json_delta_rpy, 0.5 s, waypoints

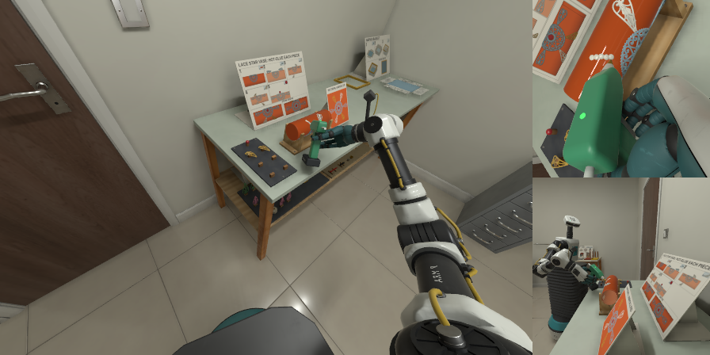R 620 -417 123, 36 86 -37, 68 -51 -53, 48, tips 14 9 124, 21 72 126, 4 72 126, -13 70 122, -28 90 109. Base. Camera 166 -35 502, 62 -27 -74, -34 -94 6

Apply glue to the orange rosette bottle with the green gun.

{"arm": {"position": {"x": 18.0, "y": -58.7, "z": 11.2}, "rotation": {"roll": -5.6, "pitch": -4.9, "yaw": -11.0}, "grip": 0.52, "thumb": {"thumb_x": 1.7, "thumb_y": 0.1, "thumb_z": 0.0}, "index": {"index_x": 0.0, "index_y": 1.6, "index_z": -0.3}, "middle": {"middle_x": 0.0, "middle_y": 1.7, "middle_z": -0.3}, "ring": {"ring_x": 0.1, "ring_y": 2.1, "ring_z": -0.1}, "little": {"little_x": -0.9, "little_y": -7.8, "little_z": 0.2}}, "base": {"forward": -0.1, "left": 0.1, "turn_left": 0.0}}
